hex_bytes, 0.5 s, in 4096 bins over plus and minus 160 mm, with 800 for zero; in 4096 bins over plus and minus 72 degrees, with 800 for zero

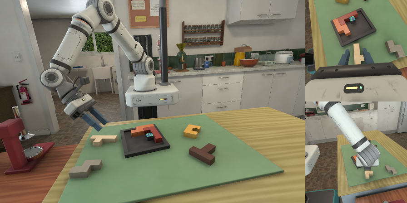R -204 232 509, 65 76 -7, -10 -1 -99, 41. Camera 312, -2 29 96, 100 5 0

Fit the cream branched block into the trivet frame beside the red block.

7FE80A98F800800800A0B
